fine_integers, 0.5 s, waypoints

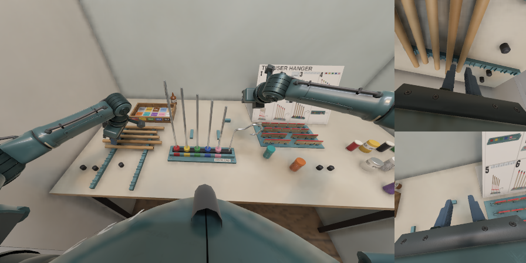R 627 -199 967, 74 3 -67, 4 -100 0, 35. L 470 381 849, -1 46 -89, -100 -1 0, 20. Base. Head 3 46. Camera 110 4 1288, 70 3 -72, 5 -100 0
62671,-19932,96683,-28595,-630,-12663,3472,46972,38120,84861,-19710,19479,4758,2041,0,0,0,491,7978

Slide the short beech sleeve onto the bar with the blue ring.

62671,-19927,96685,-28596,-630,-12664,3472,46608,38083,79221,-19706,19486,4762,2041,-6,-6,0,518,7962
